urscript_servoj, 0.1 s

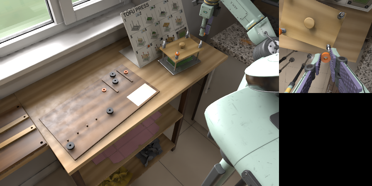R joints 65 116 -70 73 -68 115 -11, 705 -203 210, -1 1 -100, 49 -87 -1, 19. Torso joints 586. Base. Camera -40 484 864, 59 -27 -76, -41 -91 1
servoj([1.1291, 2.0290, -1.2223, 1.2781, -1.1818, 2.0092, -0.1870])
rq_move(214)
set_torso([0.586])
set_base([0.000, 0.000, 0.0000])

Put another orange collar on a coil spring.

servoj([1.1382, 2.0095, -1.2346, 1.2977, -1.2037, 1.9866, -0.1955])
rq_move(226)
set_base([0.000, 0.000, 0.0002])
